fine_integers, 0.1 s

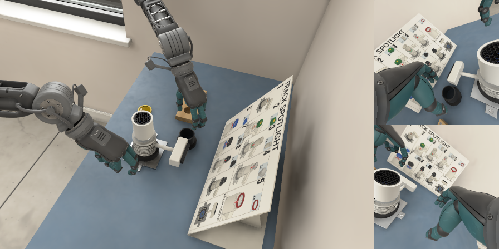R 542 -267 143, 1 0 -100, 97 23 1, 70, tips 15 4 124, 24 89 125, 6 89 125, -10 40 66. L 592 -4 111, -1 1 -100, -93 36 2, 71, tips 15 -4 125, 24 -89 126, 6 -90 125, -10 -40 66. Base. Camera 893 -536 788, -32 56 -76, 84 54 4
54234,-26690,14275,19472,24623,105,7014,1467,398,12444,2356,8893,12547,601,8931,12524,-989,4035,6611,59222,-355,11079,17684,-25873,-205,7087,1509,-371,12458,2396,-8919,12556,597,-8997,12549,-987,-4014,6575,0,0,0

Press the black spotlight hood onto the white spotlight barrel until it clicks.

54235,-26701,14278,19471,24624,107,7027,1480,336,12435,2354,8912,12546,605,8925,12528,-988,4035,6621,59261,-325,9420,18445,-25413,-101,7077,1518,-297,12460,2397,-9002,12554,600,-9043,12554,-985,-4014,6585,1,1,0
